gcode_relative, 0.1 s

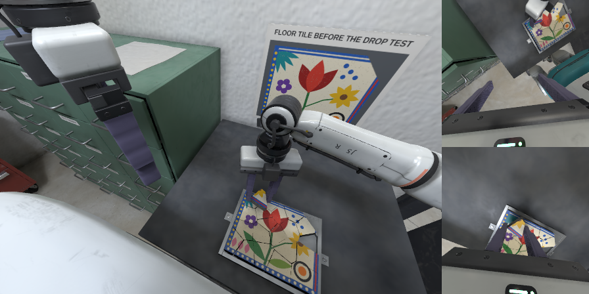R 386 25 70, -11 -4 -99, 34 -94 0, 45. L 250 240 308, 0 0 -100, -44 -90 0, 128. Base. Camera 143 33 500, 63 29 -72, 41 -91 0

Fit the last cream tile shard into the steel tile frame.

T1 G91 G1 X-4.9 Y-17.4 Z0.2 A-0.4 B-0.2 C10.3 S35.8
